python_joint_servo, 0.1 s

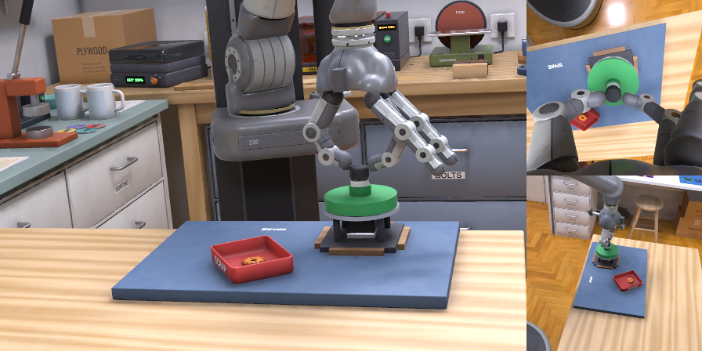R joints -24 26 -19 94 -11 72 -74, 614 96 131, 0 0 -100, 54 84 0, 25, tips 0 -25 158, 30 124 157, 0 23 160, -30 125 156. Torso joints 697. Camera 1838 -117 445, -97 6 -25, 8 99 -8
arm.servo_j([-0.424, 0.454, -0.327, 1.646, -0.188, 1.254, -1.293])
arm.gripper.move(0.025)
arm.move_thumb(0.000, -0.025, 0.158)
arm.move_index(0.030, 0.124, 0.157)
arm.move_middle(0.000, 0.023, 0.160)
arm.move_ring(-0.030, 0.125, 0.156)
torso.move(0.697)

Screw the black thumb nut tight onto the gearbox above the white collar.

arm.servo_j([-0.366, 0.445, -0.252, 1.652, -0.222, 1.244, -1.707])
arm.move_index(0.030, 0.125, 0.157)
